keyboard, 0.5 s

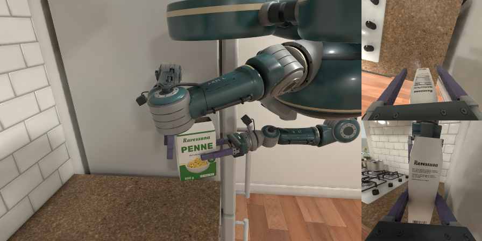R 42 380 675, -98 9 -16, -16 0 99, 55. L -63 348 656, -11 99 -2, -16 0 99, 80. Camera 555, -3 37 93, 100 7 0

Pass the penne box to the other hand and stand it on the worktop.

R> x5 L> d57 r4 w9 q1 j2 x4
